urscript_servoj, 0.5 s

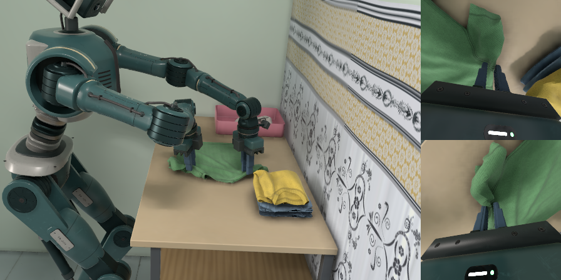R joints 80 30 -99 114 -112 68 -65, 394 -31 33, 15 20 -97, 43 87 25, 14. L joints 82 -11 -99 35 88 -78 -105, 577 -48 32, 7 3 -100, 45 -89 1, 16. Torso joints 343. Base. Camera 340 -1358 646, 8 93 -37, 100 -6 6
servoj([1.3996, 0.5247, -1.7333, 1.9940, -1.9525, 1.1944, -1.1377]) # right
rq_move(223) # right
servoj([1.4344, -0.1961, -1.7314, 0.6192, 1.5279, -1.3568, -1.8330]) # left
rq_move(217) # left
set_torso([0.343])
set_base([0.000, 0.000, 0.0000])

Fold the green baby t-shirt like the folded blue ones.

servoj([1.4015, 0.5325, -1.7325, 1.9997, -1.9503, 1.1948, -1.1406]) # right
rq_move(191) # right
servoj([1.4348, -0.2031, -1.7294, 0.6087, 1.5279, -1.3591, -1.8368]) # left
rq_move(189) # left
